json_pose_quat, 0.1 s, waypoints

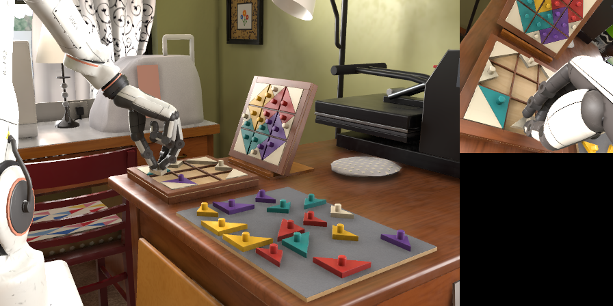R 438 414 69, 4 -5 -100, 99 -16 5, 0, tips 21 54 176, 34 76 179, 9 76 177, -14 61 80, -31 59 72. Camera 89 -664 371, 44 87 -24, 89 -45 0
{"arm": {"position": [0.438, 0.414, 0.069], "rotation": [0.033, 0.760, 0.649, 0.001], "gripper": 0.000, "thumb": [0.021, 0.054, 0.176], "index": [0.034, 0.076, 0.179], "middle": [0.009, 0.076, 0.177], "ring": [-0.014, 0.061, 0.080], "little": [-0.031, 0.059, 0.072]}}

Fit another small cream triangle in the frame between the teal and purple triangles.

{"arm": {"position": [0.438, 0.415, 0.063], "rotation": [0.029, 0.759, 0.650, 0.001], "thumb": [0.022, 0.063, 0.174], "index": [0.033, 0.072, 0.176], "middle": [0.009, 0.072, 0.176], "ring": [-0.014, 0.062, 0.080], "little": [-0.030, 0.059, 0.073]}}
